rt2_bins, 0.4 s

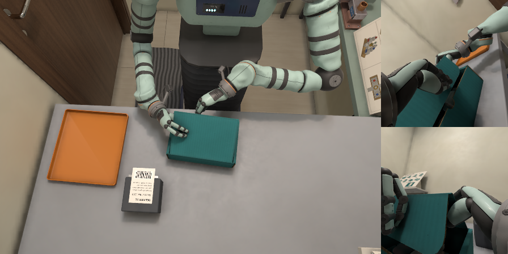R 429 -110 974, 41 85 -32, 69 -6 72, 4, tips 10 22 103, 17 37 104, 3 41 107. L 348 -69 956, 34 -40 -85, -55 65 -53, 0, tips 11 -38 102, 20 -41 105, 3 -40 105. Base. Camera 695 -65 1779, -33 -3 -94, -6 100 -1

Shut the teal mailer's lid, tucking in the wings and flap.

0 123 128 120 127 102 128 255 128 128 128 128 128 128 128 128 128 124 129 119 128 128 128 255 128 128 128 128 127 128 128 128 128 128 128 128
